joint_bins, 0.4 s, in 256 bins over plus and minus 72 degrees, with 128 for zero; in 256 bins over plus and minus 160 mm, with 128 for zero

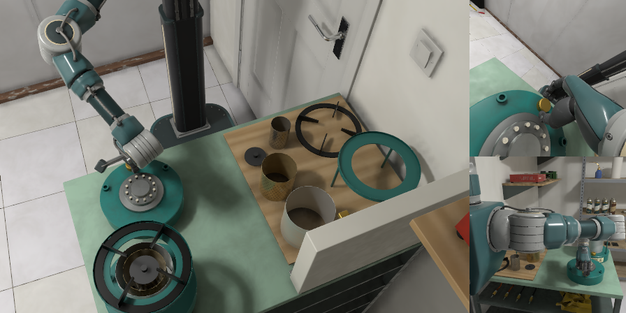R joints 79 49 -102 72 99 -104 -164, 473 -342 78, 0 -1 -100, -99 -12 0, 32, tips 15 24 124, 23 71 125, 6 72 125, -10 40 65, -21 39 59. Torso joints 802. Base. Camera 1228 -383 1212, -50 23 -84, 38 92 3

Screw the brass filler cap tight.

128 128 128 128 128 128 128 34 128 132 127 128 124 127 129 126 127 128 128 127 128 128 128 128 128 128 128
